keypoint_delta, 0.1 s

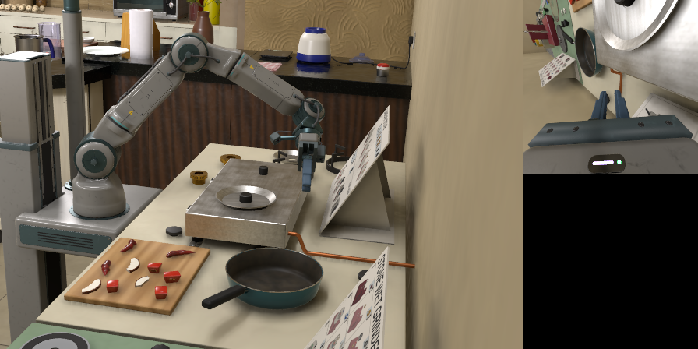R 138 578 1626, -3 61 -79, 3 79 61, 13. Base. Camera 719, 1 32 95, 100 -4 0

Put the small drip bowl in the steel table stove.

R484494551519501501515501501 B500500500
